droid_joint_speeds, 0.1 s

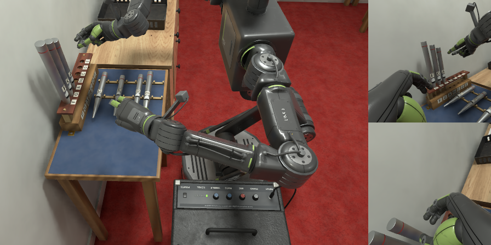R joints 108 10 -100 93 -134 96 7, 613 -9 1093, 86 32 -41, 25 -94 -22, 25, tips 15 28 124, 24 67 125, 6 67 125, -10 40 65, -21 39 59. L joints 97 90 -91 113 139 -37 -21, 442 276 1050, 14 -63 -76, -82 36 -45, 69, tips 15 -5 124, 24 -88 126, 6 -89 125, -10 -40 66, -21 -39 60. Torso joints 359. Base. Camera 356 858 1717, -8 -61 -79, -99 11 1

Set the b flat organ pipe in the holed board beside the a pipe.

[-0.15, -0.02, 0.24, 0.11, 0.38, 0.38, 0.49, 0.72, 0.000, 0.000, 0.000, 0.000, 0.000, 0.000, 0.000, 0.000, 0.000, 0.000, 0.000, 0.000, 0.000, 0.000, 0.000, 0.00, 0.00, 0.00, 0.00, 0.00, 0.00, 0.00, 0.28, 0.000, 0.000, 0.000, 0.000, 0.000, 0.000, 0.000, 0.000, 0.000, 0.000, 0.000, 0.000, 0.000, 0.000, 0.000, 0.000, 0.000, 0.000, 0.00]
